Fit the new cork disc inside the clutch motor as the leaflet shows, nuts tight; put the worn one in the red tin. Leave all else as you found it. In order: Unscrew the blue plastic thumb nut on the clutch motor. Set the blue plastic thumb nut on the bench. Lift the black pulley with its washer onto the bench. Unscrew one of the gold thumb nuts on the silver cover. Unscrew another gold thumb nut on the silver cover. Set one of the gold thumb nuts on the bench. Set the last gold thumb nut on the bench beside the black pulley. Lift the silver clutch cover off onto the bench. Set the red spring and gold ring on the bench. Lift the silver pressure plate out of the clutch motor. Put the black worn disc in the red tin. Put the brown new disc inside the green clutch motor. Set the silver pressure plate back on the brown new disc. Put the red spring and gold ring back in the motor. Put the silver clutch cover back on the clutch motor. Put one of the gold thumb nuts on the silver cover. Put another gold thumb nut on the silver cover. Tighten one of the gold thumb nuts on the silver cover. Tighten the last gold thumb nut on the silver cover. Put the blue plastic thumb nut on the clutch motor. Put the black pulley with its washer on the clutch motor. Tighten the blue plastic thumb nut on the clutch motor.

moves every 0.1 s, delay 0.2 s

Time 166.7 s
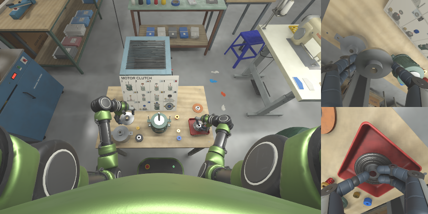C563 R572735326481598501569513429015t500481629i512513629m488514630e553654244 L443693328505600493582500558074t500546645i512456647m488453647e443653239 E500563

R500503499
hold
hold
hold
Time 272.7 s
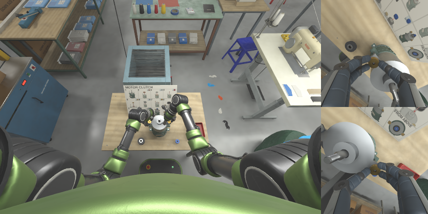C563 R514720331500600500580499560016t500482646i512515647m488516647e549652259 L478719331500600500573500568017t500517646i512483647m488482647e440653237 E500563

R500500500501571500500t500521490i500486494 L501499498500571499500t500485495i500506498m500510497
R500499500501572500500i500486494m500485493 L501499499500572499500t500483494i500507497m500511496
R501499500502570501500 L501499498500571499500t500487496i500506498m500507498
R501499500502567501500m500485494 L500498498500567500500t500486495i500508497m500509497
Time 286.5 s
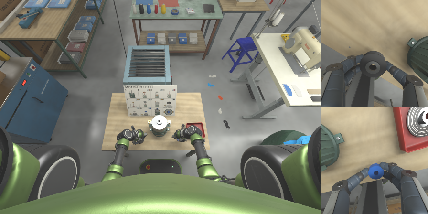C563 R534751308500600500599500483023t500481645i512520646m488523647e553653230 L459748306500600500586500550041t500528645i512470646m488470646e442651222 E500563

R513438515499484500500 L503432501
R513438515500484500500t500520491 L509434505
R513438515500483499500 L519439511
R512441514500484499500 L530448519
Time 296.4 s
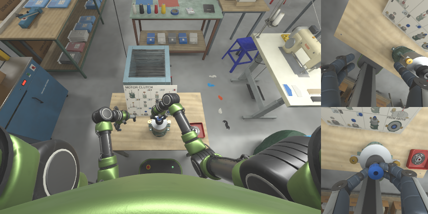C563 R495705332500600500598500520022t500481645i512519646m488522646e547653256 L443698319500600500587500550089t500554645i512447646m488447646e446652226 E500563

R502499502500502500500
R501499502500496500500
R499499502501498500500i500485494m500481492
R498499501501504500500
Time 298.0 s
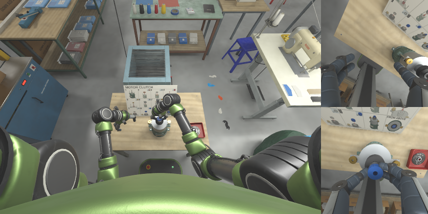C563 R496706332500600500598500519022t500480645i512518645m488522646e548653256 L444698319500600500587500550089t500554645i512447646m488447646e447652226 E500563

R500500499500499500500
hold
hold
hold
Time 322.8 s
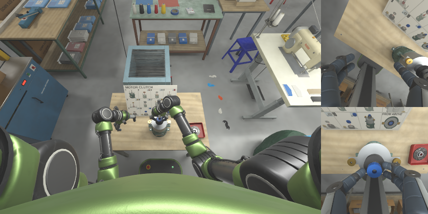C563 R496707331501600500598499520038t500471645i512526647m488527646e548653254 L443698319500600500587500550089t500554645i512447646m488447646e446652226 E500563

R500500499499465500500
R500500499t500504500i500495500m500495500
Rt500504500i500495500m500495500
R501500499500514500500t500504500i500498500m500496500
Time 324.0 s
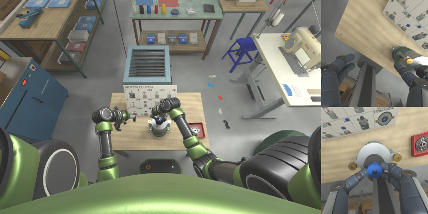C563 R496708331501600499598499479023t500478644i512520646m488518646e549653251 L443698319500600500587500550089t500554645i512447646m488447646e446652226 E500563

R500498500502537501500
Rt500515495i500486496m500490497
Rt500514496i500487496
Rt500516494i500485495m500489496
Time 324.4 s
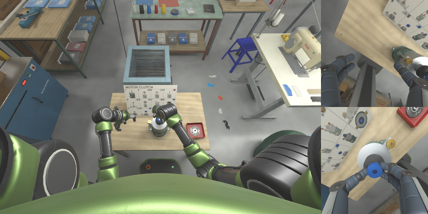C563 R496708331501600500568499427023t500478644i512520647m488518646e552654245 L443698319500600500587500550089t500554645i512447646m488447646e447652226 E500563

R500499500t500518493i500484494m500487495
Rt500516494i500486495m500489496
Rt500506499i500495499m500496499
R501499500500496500500t500499500i500501500m500501500
R501499500500480500500t500498500i500502500m500502500
R501499499500460500500t500497500i500503500m500503500
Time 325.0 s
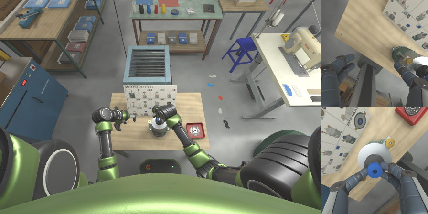C563 R496708331500600500567500425024t500478645i512520647m488519646e552654244 L443698319500600500587500550089t500554645i512447646m488447646e446652226 E500563

R501498499500442500500t500496500i500503500m500504500
R500498499500433501500t500495500i500505500m500507500
R499498499499429501500t500496500
R499498499499428501500t500499500m500503500
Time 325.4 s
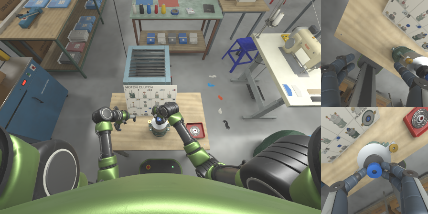C563 R496708331501600500588499453031t500475645i512523647m488522647e551654246 L443698319500600500587500550089t500554645i512447646m488447646e446652226 E500563

R499498499500427501500
R500499498500428501500i500497499m500498500
R500500498499444501500t500504500i500494499m500495500
R500500498499467500500
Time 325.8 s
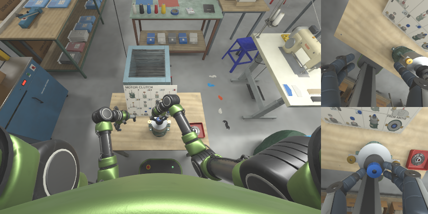C563 R496707331501600501595499532038t500472645i512527647m488527647e547652257 L443698319500600500587500550089t500554645i512447646m488447646e446652226 E500563

R500500499t500504500i500495500m500495500
R500500499500498500500t500504500i500496500m500495500
R500500499500516500500t500504500i500501500m500495500
R500500499500539500500t500504500m500499500
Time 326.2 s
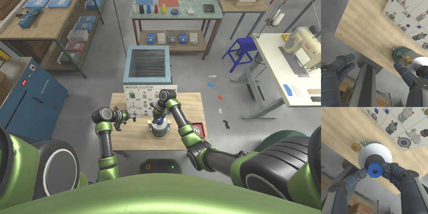C563 R496707330500600500569500573030t500475645i512522646m488522647e544651264 L443698318500600500587500550089t500554645i512447646m488447646e447652225 E500563

R500500499500558500500t500504499i500495499m500495499
R500500500500568500500t500511496i500489497m500490496
R501500500500572500500t500517493i500485495m500485494
R501500500501573501500t500516494i500487496m500487495
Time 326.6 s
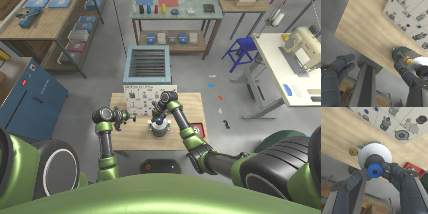C563 R496708331501600500588499547027t500478645i512522646m488521647e546652260 L443698318500600500587500550089t500554645i512447646m488447646e446652226 E500563

R501499500501571501500t500513495i500489497m500489497
R501499500502569501500t500515494i500488496m500488496
R500499500502555501500t500508497i500494498m500494498
R500499500502534501500t500501500i500501500m500500499
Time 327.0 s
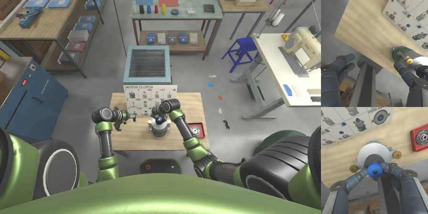C563 R496708331501600499594499467024t500479645i512520646m488519646e551653248 L444698319500600500587500550089t500554645i512447646m488447646e447652226 E500563

R500499500501503500500t500499500i500502500m500502500
R501498499500473500500t500497500i500502500m500502500
R501498499500450499500t500496500i500503500m500503500
R500498499500436500500i500503500m500503500
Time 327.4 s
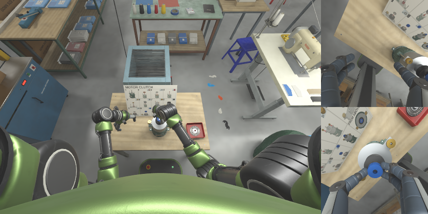C563 R496708331500600500569500428027t500477645i512522646m488521646e552654244 L443698319500600500587500550089t500554645i512447646m488447646e446652226 E500563

R499498499500430501500t500498500
R499498499500428501500i500502500m500503500
R500498499500428501500m500503500
R500499499499428501500t500499500
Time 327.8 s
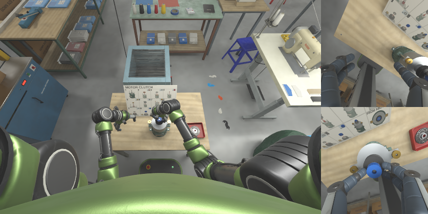C563 R496708331501600500599499483034t500474645i512525646m488523646e550653250 L443698319500600500587500550089t500554645i512447646m488447646e446652226 E500563

R500500499499436500500t500503500i500496500m500496500
R500500499499458500500
R500500498i500496500
Rt500503500i500496500m500496500
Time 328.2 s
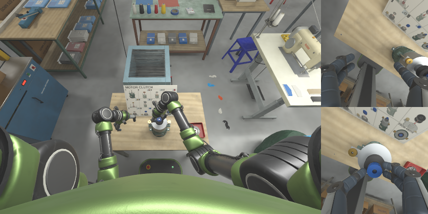C563 R496707331500600501580499560035t500473645i512526646m488525646e545651262 L443698319500600500587500550089t500554645i512447646m488447646e446652226 E500563

R501500498500508500500t500503500i500496500m500496500
R501500499500529500500t500503501i500501500m500501500
R501501499500551500500t500501500i500498500m500498500
R500500500500565500500t500509497i500492498m500492498
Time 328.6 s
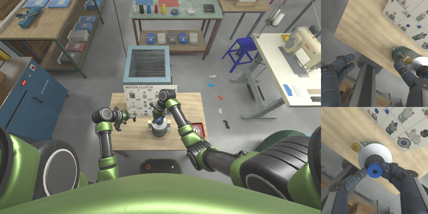C563 R496708331500600500570500572027t500477645i512522647m488521647e543651264 L443698318500600500587500550089t500554645i512447646m488447646e447652225 E500563

R500500500500571500500t500517493i500486495m500486495
R500499500501572501500t500520491i500484494m500485494
R501499501501572501500t500517493i500487495m500488495
R501499501502570501500t500519493i500485495m500487495
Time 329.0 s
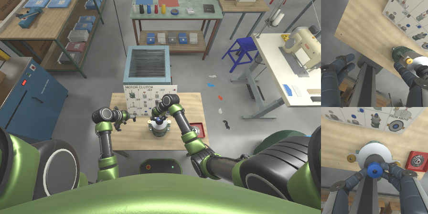C563 R496708331501600499599499516024t500478645i512520646m488519646e548653255 L443698319500600500587500550089t500554645i512447646m488447646e447652226 E500563

R501499501502563501500
R500498501502543501500
hold
R501498500501508500500
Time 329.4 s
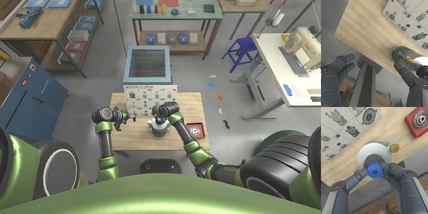C563 R496708331501600499580499440023t500479644i512520646m488518646e552654246 L444698319500600500587500550089t500554645i512447646m488447646e447652226 E500563

Rt500516494i500486495m500488496
Rt500518493i500485494m500486495
hold
R501499499500500500500
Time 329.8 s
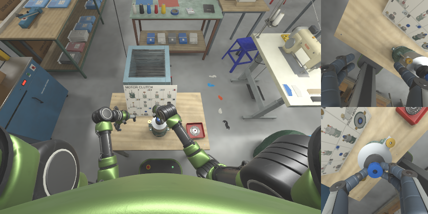C563 R496708331500600500566500425023t500479644i512520646m488519646e552654244 L443698319500600500587500550089t500554645i512447646m488447646e446652226 E500563

hold
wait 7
R501499499500499500500t500512496i500490497m500491497
R501498500501495500500t500503499i500498499m500498499
R501498499500478500500t500499500i500501500m500501500
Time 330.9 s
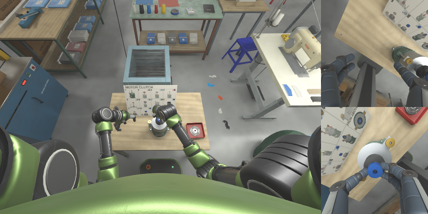C563 R496708331500600500566500425023t500479644i512520646m488519646e552654244 L443698319500600500587500550089t500554645i512447646m488447646e447652226 E500563

R501497499500458500500t500498500i500502500m500502500
R501497499500441500500t500497500i500503500m500503500
R500498499500432501500t500497500i500503500m500504500
R500498499500429501500
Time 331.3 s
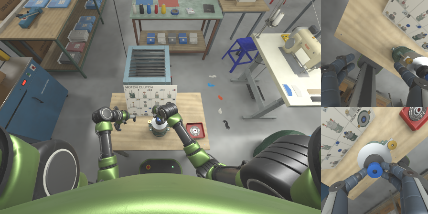C563 R496708331501600500580499440028t500476645i512522646m488520646e552654245 L443698319500600500587500550089t500554645i512447646m488447646e447652226 E500563

R499498499500428501500
R500499499500428501500
R500499499500429501500t500501501i500498501m500499501
R500500499499446501500t500503501i500496501m500496501
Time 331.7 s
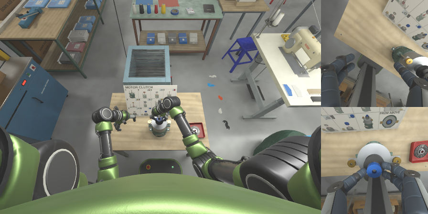C563 R496707331501600500599499514034t500474645i512525646m488524646e548653254 L443698319500600500587500550089t500554645i512447646m488447646e446652226 E500563

R500500499499469500500t500504500i500495500
Rt500505500i500494500m500495500
R501500498500500499500t500502500i500494500m500494500
R501500499500519500500t500502499i500497499m500497499
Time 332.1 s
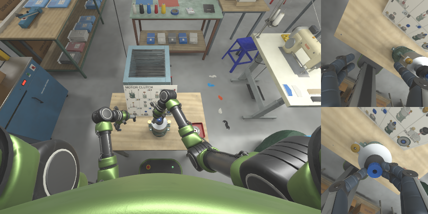C563 R496708331500600500570500572029t500476646i512522647m488521647e544651264 L443698318500600500587500550089t500554645i512447646m488447646e447652225 E500563

R500500499500541500500t500511496i500492497m500492497
R500500499500559500500t500519492i500486494m500486494
R500500499500569500500t500522491i500484494m500484494
R500500499501572501500m500484494
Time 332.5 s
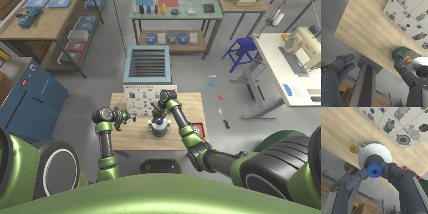C563 R496708331501600500580500560026t500477645i512520647m488519647e545651262 L443698318500600500587500550089t500554645i512447646m488447646e446652225 E500563

R501499500501573501500i500484494
R501499500501571501500
R501499500501569501500t500519493m500485495
R500499500502553501500t500509497i500493498m500493498
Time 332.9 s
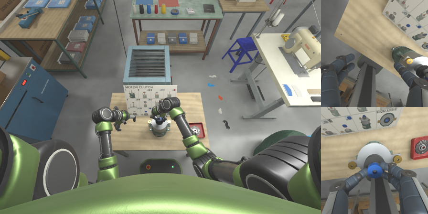C563 R496708331501600499599499485024t500478644i512519646m488518646e549653251 L443698319500600500587500550089t500554645i512447646m488447646e446652226 E500563

R500499500502532501500t500499500i500501500m500501500
R500498499501500501500t500498500i500502500m500502500
R500498499501470500500t500497500i500502500m500502500
R500498499500448500500t500497500i500503500m500503500
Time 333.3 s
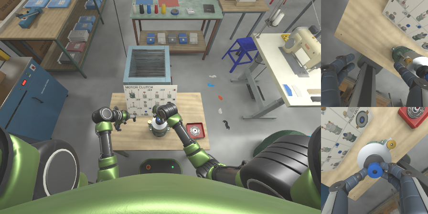C563 R496708331500600499570499428026t500477644i512520647m488520647e552654245 L443698319500600500587500550089t500554645i512447646m488447646e446652226 E500563

R500498499500435500500t500497500i500503500m500503500
R500498499500430501500t500498500i500505500m500505500
R500498499500428501500
R500498499500428501500t500500501m500503500
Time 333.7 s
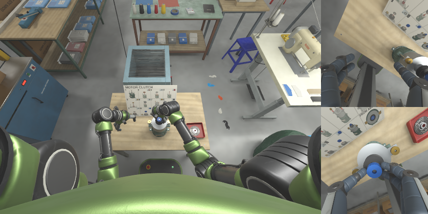C563 R496708331501600499594499465032t500474645i512523647m488523647e551653248 L443698319500600500587500550089t500554645i512447646m488447646e446652226 E500563

R500499499500428501500t500500501
R500500499500438500500t500503501i500495500m500495500
R500500499499460500500t500505500
R500500499t500505500i500495500m500495500
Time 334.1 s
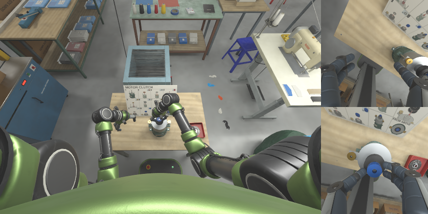C563 R496707331501600501589499545037t500473645i512527647m488526647e546652259 L443698319500600500587500550089t500554645i512447646m488447646e446652226 E500563

Rt500505500i500495500m500495500
R501500499500510500500t500500499i500495500m500495500
R501500499500532500500t500501500i500499500m500499500
R500500499500553500500t500509497i500495498m500494498
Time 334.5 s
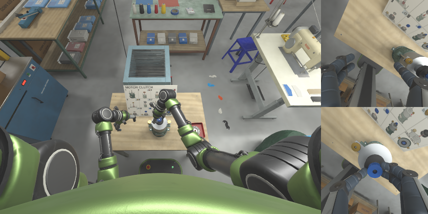C563 R496708331500600500568500573028t500477646i512522647m488521647e543651264 L444698318500600500587500550089t500554645i512447646m488447646e447652225 E500563

R500500499500566500500t500518494i500489496m500489496
R500500499501571501500t500523491i500484494m500484494
R501499500501573501500
R501499500501572501500i500484494
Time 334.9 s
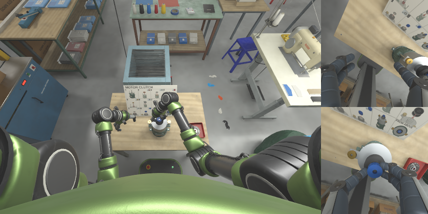C563 R496708331501600500594499534025t500478645i512520646m488519647e546652258 L443698318500600500587500550089t500554645i512447646m488447646e446652226 E500563

R501499500501570501500
R501499500502561501500
R500498500502541501500
hold
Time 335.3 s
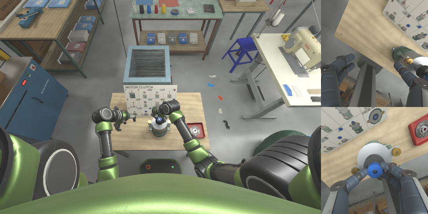C563 R496708331501600499589499454023t500479645i512520646m488519646e551654247 L444698319500600500587500550089t500554645i512447646m488447646e447652226 E500563

R500498500501507500500
hold
hold
Rt500519493i500485495m500486495
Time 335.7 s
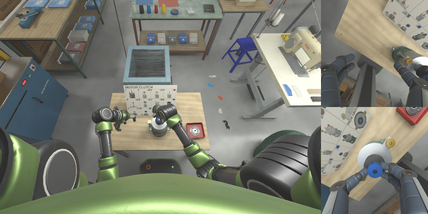C563 R496708331500600500567500426023t500479645i512520646m488519646e552654244 L443698319500600500587500550089t500554645i512447646m488447646e446652226 E500563

R501498499501495500500t500509497i500493498m500493498
R501498499500478500500t500499500i500501500m500501500
R501498499500458500500t500498500i500501500m500501500
R501498499500442500500t500497500i500503500m500503500
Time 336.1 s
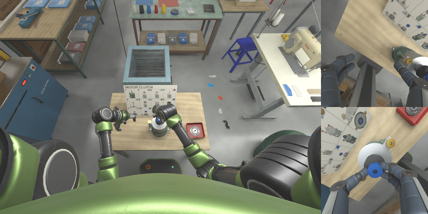C563 R496708331500600500569500427025t500478645i512521647m488519647e552654244 L443698319500600500587500550089t500554645i512447646m488447646e446652226 E500563

R500498498500433500500t500497500i500503500m500504500
R500498498500429501500t500496500i500505500m500507500
R500498499500427501500t500496500
R500499499500427501500t500498500m500503500
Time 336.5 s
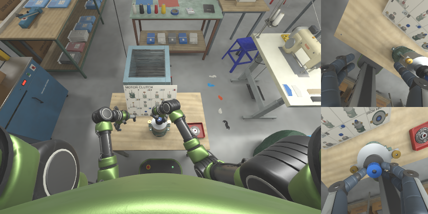C563 R496708331501600500598499482032t500474645i512524647m488523647e550653249 L443698319500600500587500550089t500554645i512447646m488447646e446652226 E500563

R500499499499429500500t500502500i500497500m500497500
R500500498499447500500t500504500i500495500m500495500
R500500498499469500500t500504500i500495500m500495500
Rt500504500i500495500m500495500
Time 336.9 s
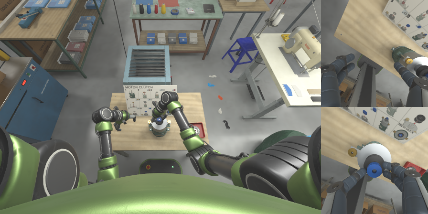C563 R496707331500600501580499560035t500473645i512525647m488525647e545652260 L443698319500600500587500550089t500554645i512447646m488447646e446652226 E500563

R501500499500499500500t500504500i500495500m500495500
R501500499500519500500t500504500i500499500m500495500
R500500500500541500500t500502499i500498499m500498499
R500500500500560500500t500510497i500492497m500492497
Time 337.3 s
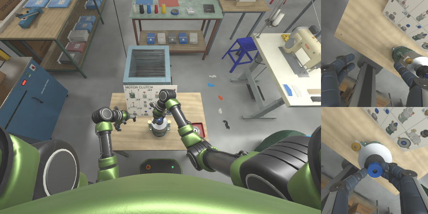C563 R496708331500600500569500572027t500477645i512521647m488520647e543651264 L443698318500600500587500550089t500554645i512447646m488447646e447652226 E500563

R500500500500569500500t500518493i500486495m500487495
R501500500500572501500t500521491i500483494m500484494
R501499500501572501500
R501499500501571501500
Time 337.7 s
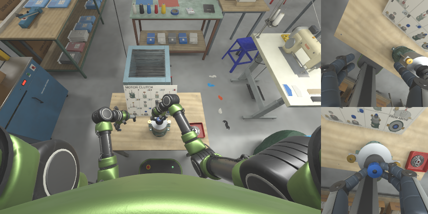C563 R496708331501600500599499516024t500478645i512519646m488519646e547653256 L443698319500600500587500550089t500554645i512447646m488447646e446652226 E500563

R501499500501568501500t500519493i500485495m500486495
R501499500502553501500t500509497i500493498m500493498
R501498500502531501500t500499500i500500501m500501500
R501498500501500500500t500498500i500501500m500501500
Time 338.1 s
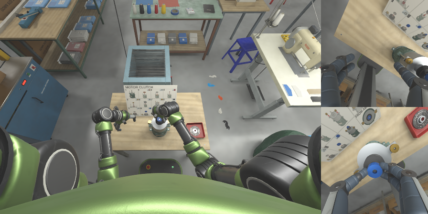C563 R496708331501600499580499440024t500478644i512519646m488518646e552654246 L444698319500600500587500550089t500554645i512447646m488447646e447652226 E500563

R500498499500470500500t500498500i500503500m500502500
R500498499500448499500t500497500i500504500m500503500
R500498499500436500500i500503500m500504500
R500498499500430501500i500504500m500504500
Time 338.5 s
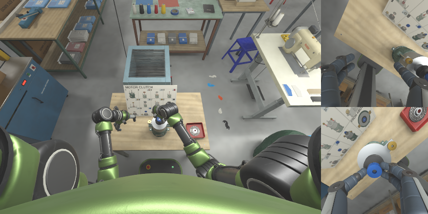C563 R496708331501600499581499441029t500475645i512522647m488521646e552654245 L443698319500600500587500550089t500554645i512447646m488447646e446652226 E500563

R500498499500428501500m500504500
R499499499500427501500
R499499498500428501500m500502500
R500500499499438501500t500504501i500495500m500495500
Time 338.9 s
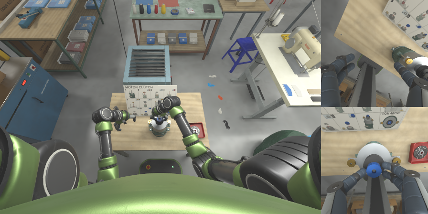C563 R496707331501600500599499516035t500473645i512526647m488525647e548653253 L443698319500600500587500550089t500554645i512447646m488447646e446652226 E500563

R500500499499460500500m500495500
Ri500495500m500495500
R501500498t500499500i500495500m500495500
R501500498500510500500t500499500i500495500m500495500
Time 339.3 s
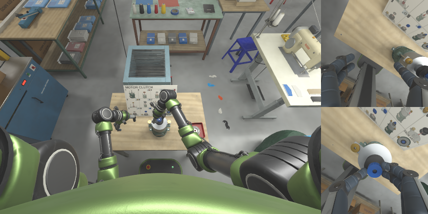C563 R496708331500600500570500572030t500476646i512522647m488522647e544651263 L443698318500600500587500550089t500554645i512447646m488447646e447652225 E500563

R501500499500532500500t500501500i500499500m500499500
R500500499500553500500t500509497i500494498m500495498
R500500499500567500500t500517494i500489496m500489496
R500499499500572501500t500523491i500484494m500483494
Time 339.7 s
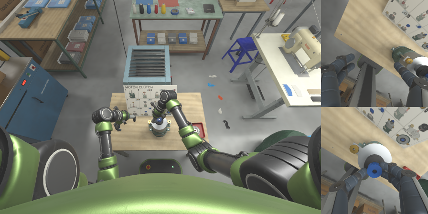C563 R496708331501600500580499559028t500475646i512520647m488520647e544651263 L443698318500600500587500550089t500554645i512447646m488447646e446652225 E500563

R500499499501573501500t500521492m500483494
R501499499501573501500
R501499499501571501500
R500498499502562502500
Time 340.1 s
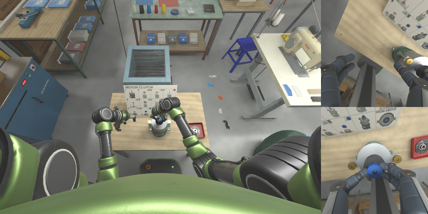C563 R496708331502600499599498484023t500478645i512518646m488519646e549653252 L443698318500600500587500550089t500554645i512447646m488447646e447652226 E500563

R500498500502542502500
R499498500502522501500
hold
R499498499i500488495m500481493
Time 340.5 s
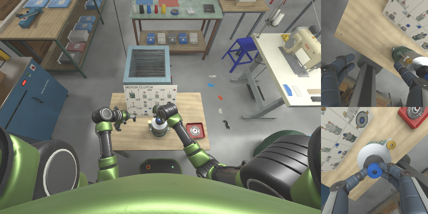C563 R496708331500600499570499429023t500478645i512516646m488520647e552654244 L443698319500600500587500550089t500554645i512447646m488447646e446652226 E500563

hold
Rt500518494i500489496m500483494
Rt500508497i500495498m500492497
R499498499500503501500t500499500i500501500m500501500
Rt500498500i500502500m500501500
Rt500497500i500503500m500502500
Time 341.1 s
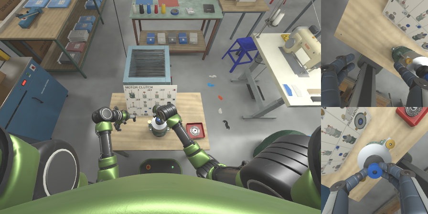C563 R496708331501600500568500426023t500479645i512517646m488521647e552654244 L443698319500600500587500550089t500554645i512447646m488447646e446652226 E500563

Rt500496500i500504500m500503500
Rt500492500i500511500m500508500
R500491498501499500500t500494501i500512500m500507500
R501480499501496500500t500499501i500507500m500501500
